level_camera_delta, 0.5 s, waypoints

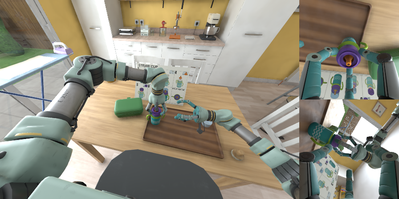R 163 437 361, -98 0 17, 0 -100 0, 93, tips 0 -55 146, 47 27 147, -47 27 147. L 40 482 407, 0 100 0, -90 0 -44, 59, tips 0 36 147, 34 -19 147, -33 -18 146. Base. Camera 610, 0 69 73, 100 0 0

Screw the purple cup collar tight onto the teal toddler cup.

R500500500500500500501t500500500i500500500m500500500 L500505500500500500485t500496499i498501500m504504499 B500500500
